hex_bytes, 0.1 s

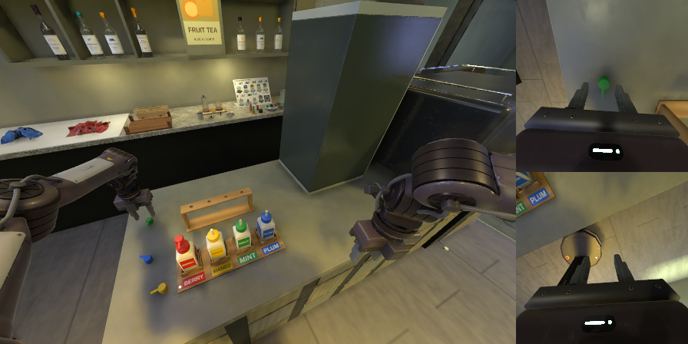R 262 424 199, 0 100 0, 100 0 8, 44. L -475 593 448, 0 100 0, 95 0 30, 50. Base. Camera 646, 0 63 78, 100 0 0

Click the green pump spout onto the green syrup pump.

8008008008008008009908008008008008008008C4800800800
